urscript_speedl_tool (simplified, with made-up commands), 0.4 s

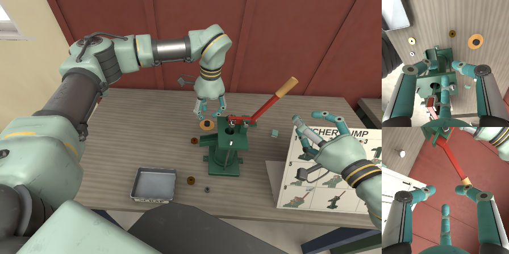R 300 359 336, -23 12 97, -3 -99 11, 46, tips 0 -31 147, 27 16 147, -27 16 147. L 55 452 470, 0 100 -1, -28 1 96, 32, tips 0 24 146, 21 -12 146, -21 -12 146. Base. Head 26 48. Camera 674, 0 75 67, 100 0 0

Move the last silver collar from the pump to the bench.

right: speedl(in_tool([-0.002, -0.001, -0.001, 0.00, 0.00, 0.00]), a=5)
right: rq_move(172)
right: set_thumb([0.000, 0.000, 0.000])
right: set_index([0.000, 0.000, 0.000])
right: set_middle([0.000, 0.000, 0.000])
left: speedl(in_tool([-0.149, -0.058, 0.023, 0.00, 0.01, 0.03]), a=5)
left: rq_move(205)
left: set_thumb([0.000, 0.000, 0.003])
left: set_index([-0.003, 0.000, 0.000])
left: set_middle([-0.001, 0.000, 0.002])
set_base([0.000, 0.000, 0.000])
set_head([0.00, 0.00])
